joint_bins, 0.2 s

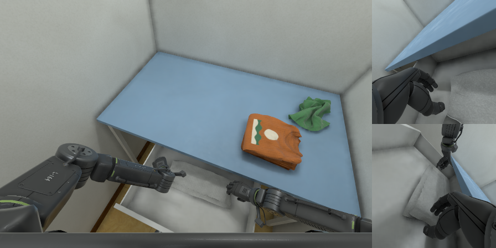R joints 5 57 -67 96 23 -7 7, 289 -215 722, 7 1 -100, 57 82 5, 32, tips 13 17 105, 18 62 105, 3 62 105, -11 62 102, -23 64 92. L joints 48 20 -119 82 3 -71 133, 418 102 721, 9 -1 -100, -93 -35 -8, 33, tips 13 -16 105, 18 -62 105, 3 -62 105, -11 -62 102, -24 -63 92. Torso joints 839. Base. Head 0 54. Camera 126 -1 1499, 58 0 -82, 0 -100 0

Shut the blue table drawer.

121 133 136 141 128 120 133 103 128 128 128 128 128 128 128 128 128 128 128 128 128 128 128 132 135 126 144 124 122 124 105 128 128 128 128 128 128 128 128 128 128 128 128 128 128 128 128 128 128 128 128 128
